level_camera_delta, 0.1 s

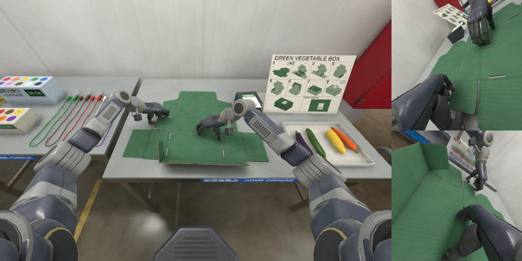R 67 574 448, -1 100 1, -94 -2 34, 90, tips 16 -7 124, 21 98 126, 3 98 124, -12 100 122, -28 100 105. L -189 579 552, 10 99 7, -85 13 -52, 31, tips 13 -14 108, 16 -77 107, 6 -44 75, -10 -40 66, -21 -39 59. Base. Head 0 50. Camera 590, 0 77 64, 100 0 0

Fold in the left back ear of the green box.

R501510498499499499497t500504501i500500500m501500501r500500500l500500500 L513478499500500499496t505496498i500500500m500500500r500500500l500500500 E500499
